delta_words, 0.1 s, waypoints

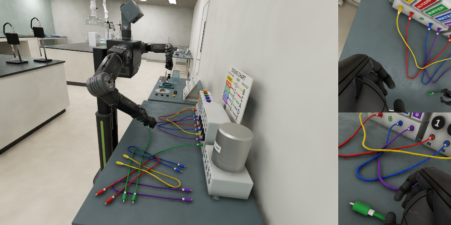R -82 590 1062, -11 89 44, 97 0 24, 10, tips 14 23 90, 15 56 92, 5 37 63, -8 34 55, -18 33 50. L 12 262 1506, -33 32 -89, -44 -88 -16, 10, tips 15 -23 91, 14 -56 92, 5 -36 62, -9 -34 55, -18 -33 50. Base. Camera 628, 4 41 91, 100 -9 0

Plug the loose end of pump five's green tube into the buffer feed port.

R left 3 down 10 away 12 tipaway 0 open 1t500500500i499500500m500501499r500500500l500500500 L near 1 tipaway 0 open 1t500501500i499500500m500500500r500500500l501500499 B500501500
